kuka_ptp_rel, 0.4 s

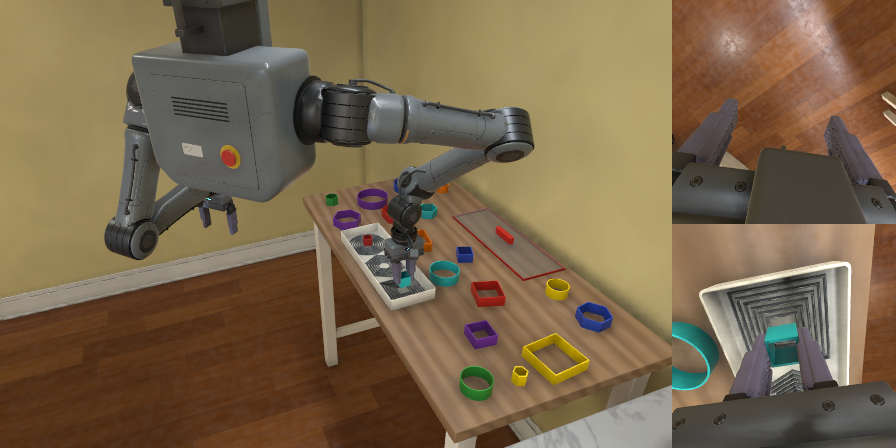R joints 74 52 -125 116 -49 -29 99, 290 -268 913, 1 -1 -100, -74 67 -1, 29. L joints -33 2 6 132 27 -101 -30, 231 317 971, 0 0 -100, 0 -100 0, 94. Torso joints 607. Base. Camera -775 -662 1753, 75 42 -51, 46 -88 -5

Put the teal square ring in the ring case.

R: PTP_REL {A1 -2.76, A2 -1.37, A3 -0.17, A4 -3.35, A5 2.88, A6 -0.23, A7 -2.23}
R: GRIP(44.4)
